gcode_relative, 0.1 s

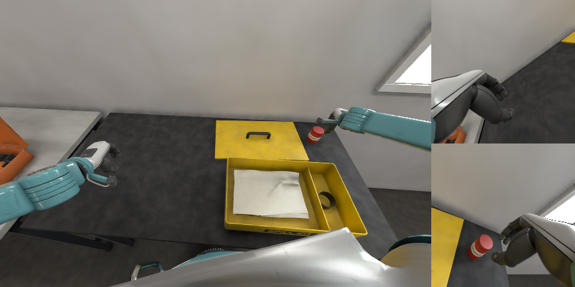R 497 -599 153, 19 -17 -97, 71 -66 25, 30, tips 15 24 124, 21 69 125, 4 70 125. L 462 257 193, 29 0 -96, -96 0 -29, 31, tips 15 -24 124, 21 -70 125, 4 -70 125. Base. Head -11 50. Camera 114 -15 635, 62 -13 -77, -20 -98 0

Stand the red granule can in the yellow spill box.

T1 G91 G1 X7.1 Y-4.5 Z-5.9 A0.0 B0.0 C0.2 S50.6
T1 M100 (thumb) 0.0 -5.7 0.0
T1 M100 (index) 0.0 5.8 0.0
T1 M100 (middle) 0.0 5.8 0.0
T2 G91 G1 X0.0 Y0.0 Z0.0 A0.0 B0.0 C0.0 S31.0
